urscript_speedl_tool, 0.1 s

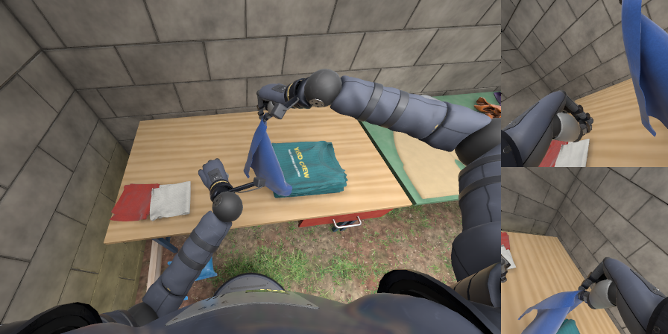R 38 393 463, -17 97 19, -63 -26 73, 0, tips 11 40 125, 17 50 125, 6 45 63, -10 43 56, -22 42 51. L -107 556 363, -10 88 46, 44 45 -78, 0, tips 15 -41 124, 24 -50 125, 6 -50 125, -10 -40 66, -21 -39 59. Base. Head -5 55. Camera 1596, 0 82 57, 100 0 0

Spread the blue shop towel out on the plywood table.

speedl(in_tool([0.000, 0.000, 0.000, 0.00, 0.00, 0.00]), a=5) # right
rq_move(255) # right
set_thumb([0.000, 0.000, 0.000]) # right
set_index([0.000, 0.000, 0.000]) # right
set_middle([0.000, 0.000, 0.000]) # right
set_ring([0.000, 0.000, 0.000]) # right
set_little([0.000, 0.000, 0.000]) # right
speedl(in_tool([0.042, 0.049, 0.034, -0.02, 0.40, -0.56]), a=5) # left
rq_move(255) # left
set_thumb([0.000, -0.067, -0.033]) # left
set_index([-0.011, 0.027, -0.016]) # left
set_middle([0.001, 0.028, -0.014]) # left
set_ring([0.000, 0.000, 0.000]) # left
set_little([0.000, 0.000, 0.000]) # left
set_base([0.000, 0.000, 0.00])
set_head([0.00, 0.00])
